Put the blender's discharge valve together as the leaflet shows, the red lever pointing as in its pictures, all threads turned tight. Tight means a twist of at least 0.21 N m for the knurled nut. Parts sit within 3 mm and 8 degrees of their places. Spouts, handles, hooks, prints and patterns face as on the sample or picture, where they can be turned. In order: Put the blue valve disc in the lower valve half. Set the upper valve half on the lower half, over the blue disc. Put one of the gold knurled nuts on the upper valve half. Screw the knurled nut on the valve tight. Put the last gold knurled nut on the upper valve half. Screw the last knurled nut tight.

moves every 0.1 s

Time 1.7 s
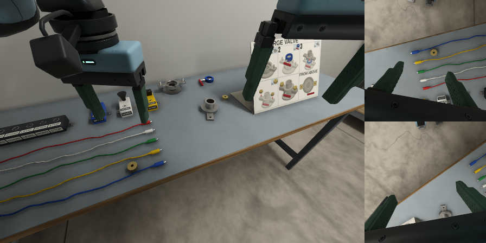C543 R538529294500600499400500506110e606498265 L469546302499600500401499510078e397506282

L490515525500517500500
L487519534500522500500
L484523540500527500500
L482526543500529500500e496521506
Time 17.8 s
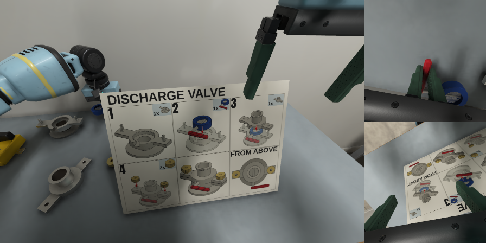C543 R538529294500600499400500506110e606498265 L427591358501600500401501485011e394539290

L494465473500505500500
L493465467499505500500
L493466462499506501500e473485479
L493466461500507500500e475485478
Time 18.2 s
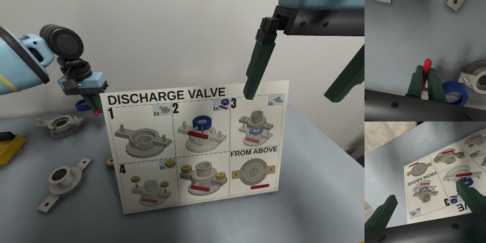C543 R538529294500600499400500506110e606498265 L425577344500600500400500493011e383533282

L493466460500507500500e477488478
L493467461499507500500e481489480
L493471466499506500500
L494475472499505500500
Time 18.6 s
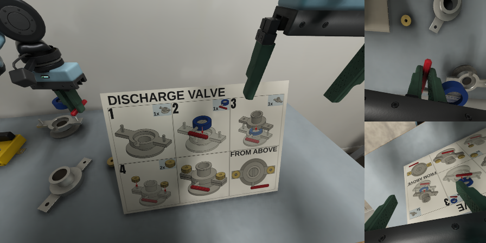C543 R538529294500600499400500506110e606498265 L422564329501600500400501503011e374529273

L496483480499503500500
L498489488500502500500
L499495494
hold
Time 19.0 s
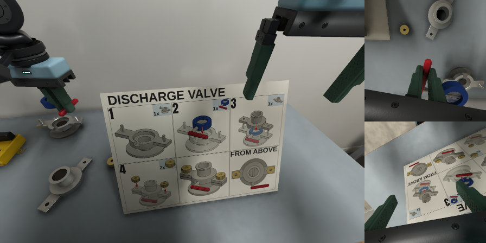C543 R538529294500600499400500506110e606498265 L421560324501600500400501505011e372528269

hold
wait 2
B500503502
B500506505
B499509508
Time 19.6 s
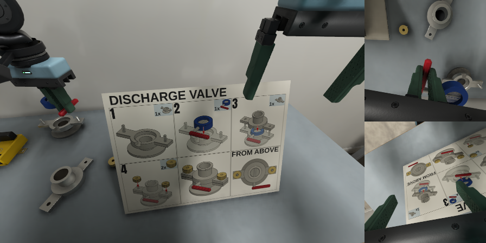C543 R538529294500600499400500506110e605498265 L421560324501600500400501505011e371527269

B499512511
B499516513
B499519515
B499521518
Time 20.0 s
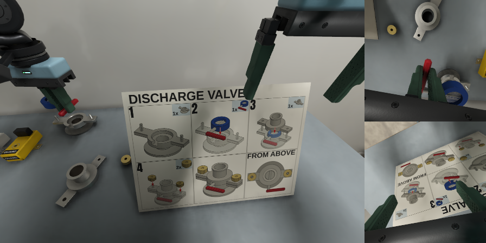C543 R538529294500600499400500506110e606498265 L421560324501600500400501505011e371528269

B499523521
B498526523
B498529524
B498531526
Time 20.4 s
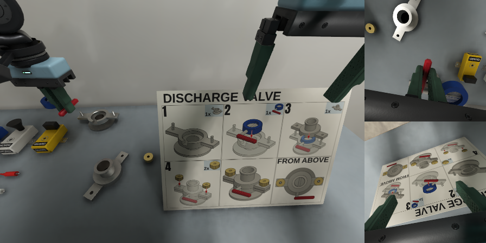C543 R538529294500600499400500506110e606498265 L421560324501600500400501505011e371528269

B498532527
B497534529
B497536530
B497537532
